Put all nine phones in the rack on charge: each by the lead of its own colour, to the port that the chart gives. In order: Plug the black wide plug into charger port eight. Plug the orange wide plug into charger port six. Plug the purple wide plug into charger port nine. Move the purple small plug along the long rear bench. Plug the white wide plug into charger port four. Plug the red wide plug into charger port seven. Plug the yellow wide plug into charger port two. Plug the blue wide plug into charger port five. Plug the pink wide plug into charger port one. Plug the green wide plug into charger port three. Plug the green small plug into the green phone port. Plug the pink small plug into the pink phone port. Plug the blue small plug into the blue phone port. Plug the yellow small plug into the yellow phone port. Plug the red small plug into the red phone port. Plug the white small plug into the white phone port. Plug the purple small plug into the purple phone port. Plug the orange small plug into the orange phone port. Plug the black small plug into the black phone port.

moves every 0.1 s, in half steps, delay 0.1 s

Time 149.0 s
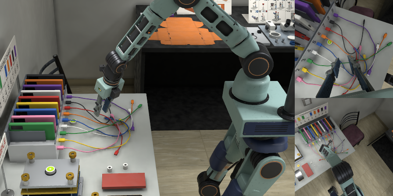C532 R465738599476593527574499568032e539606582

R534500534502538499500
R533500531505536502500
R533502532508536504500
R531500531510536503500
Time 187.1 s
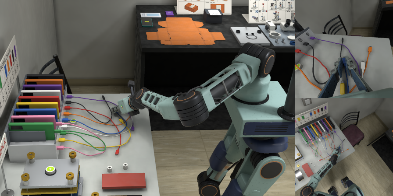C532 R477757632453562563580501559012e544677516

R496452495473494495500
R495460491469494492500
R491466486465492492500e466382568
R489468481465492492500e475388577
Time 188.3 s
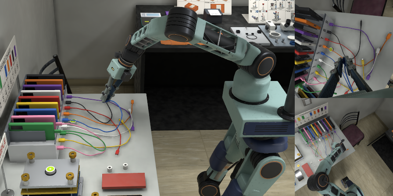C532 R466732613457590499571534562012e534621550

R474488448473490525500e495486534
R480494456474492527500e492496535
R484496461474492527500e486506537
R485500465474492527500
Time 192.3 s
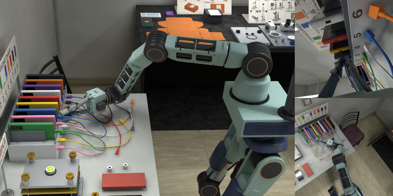C532 R429734581428499431500600499012e517663595

hold
hold
R493500498
R499500498
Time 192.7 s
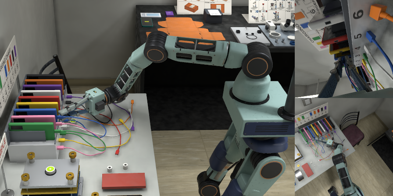C532 R429734581428499431500600499012e517663596

hold
hold
R498500501500500500512
hold
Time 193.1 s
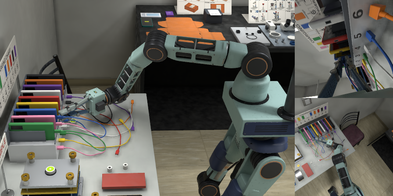C532 R429734581427499432500600499012e517662595

hold
hold
R505500502500500500508
R530500519503502497500e501482502
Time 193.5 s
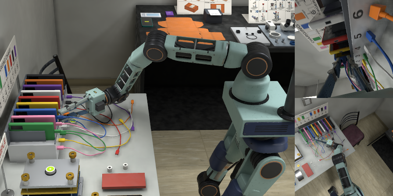C532 R429734581427499432500600499026e517662595

R556498537507502495500e503466501
R559496538512504491500e504452492
R546496528518506485500
R536494517523506481500
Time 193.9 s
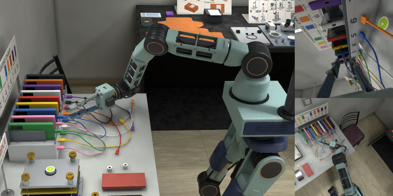C532 R439734588425508434505600506032e518656595

R529492510527506480500
R527494509528508477500
R526492507528508477500
R524492506527508475500e524430438
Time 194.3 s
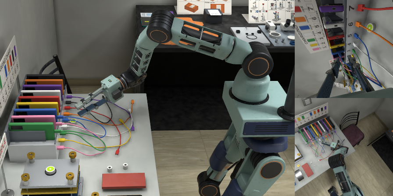C532 R446732591425535444524594526032e521636584

R524492506527508475500e527438435
R525492504527508475500
R527492505526508473500
R527492505526508473500
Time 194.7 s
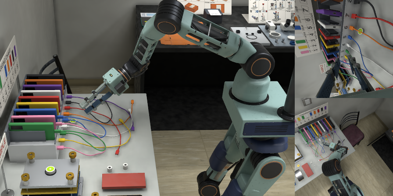C532 R451731592429556456540582540032e526626574

R529494504526508473500
R531494503526508473500
R533492503526508471500e539464445
R536492504526508471500e537470446
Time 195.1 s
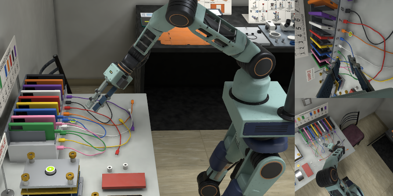C532 R459729593442578476560561552032e537612560

R540494504524508472500e537476450
R548498508524510472500
R555500510527510475500
R563506509529512481500
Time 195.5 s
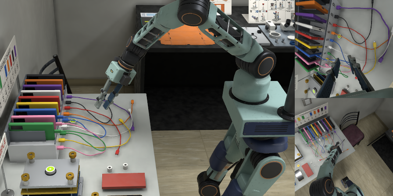C532 R467727595456589492572541556032e543609552

R567514509529512487500
R565520508530512495500e538506435
R560526507532512501500e536514431
R551530505534512505500e535528427
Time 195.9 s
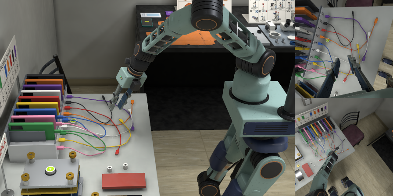C532 R481730597462591516579523557032e551607539

R543530506537510508500e532552414
R534530505537510508500e532574403
R525530504536510506500
R517532505536510504500
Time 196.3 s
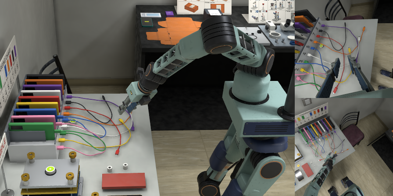C532 R490736598459581542583513555032e559618521

R512534504534508505500
R508536504531508503500
R503536503526508501500e487544488
R501524504e490526495
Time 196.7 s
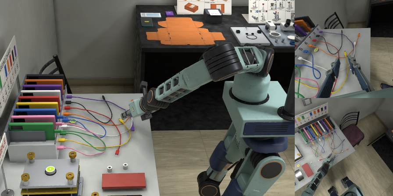C532 R492744599460567563586502551032e562633509

R501510502504502500500e496510500
Re498500501
hold
hold
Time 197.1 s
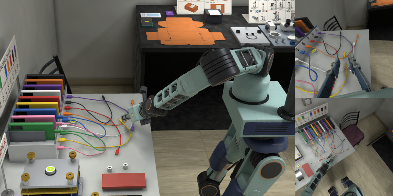C532 R492746599461564567587500550032e560637509

R483508528500498500487
R467516555503498501500
R465522560503500501500
R469526550503500501500
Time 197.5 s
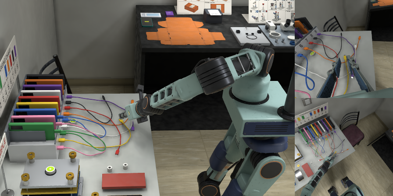C532 R487749608461563567586500550019e555647509

R477530536
R486530525
R492530514501500502500
R496528506
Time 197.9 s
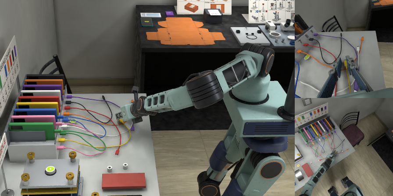C532 R483755614461562568587500550019e552657509

R500522500
R501516497
R502510493
R504508492
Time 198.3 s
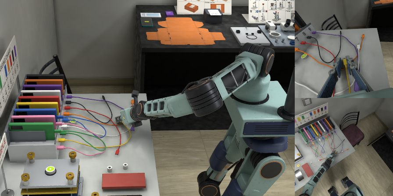C532 R483759614460562568587500550019e552663509

R504508492
hold
R502506495499498498490
R502506495499498498490
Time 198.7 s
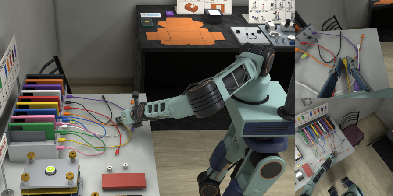C532 R483759614460561569587501550019e553664508

R502506495497500499491
R503506497497500499487
hold
hold
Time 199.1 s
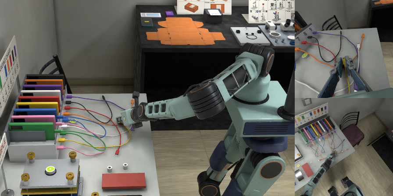C532 R483759613459561568586501551013e554665508

hold
hold
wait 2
R501480497492498496500e492460507
R499454498486496497500
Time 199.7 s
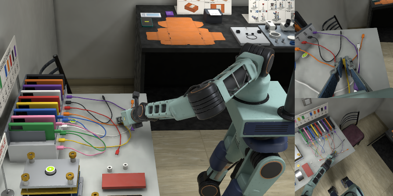C532 R484759613460561568586501551012e554665507

R497444503480496499500
R496454501473494497500
R494462500469492497500
R491466499466490495500e467428549
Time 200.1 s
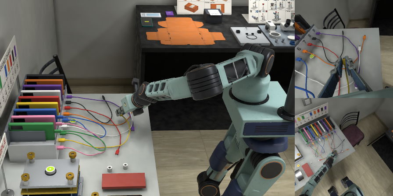C532 R483748613458573555584508554012e551651511

R488470496464490494500e462416565
R485470495463490492500e460410583
R478468491465490492500e467412589
R472466487465490492500e473426587
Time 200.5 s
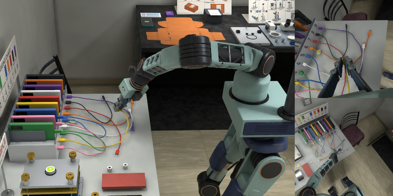C532 R480742612459586530580518556012e544634524

R465464481466490494500
R460464479467488497500
R456466474470488505500
R456470474471488515500
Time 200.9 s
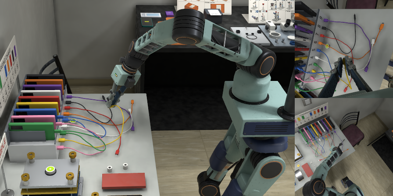C532 R471733607460592502576532557012e538619544

R459478475472488523500e485486552
R461484476474490527500e482496549
R466492478474490529500e478504549
R470496483476492528500e476512550
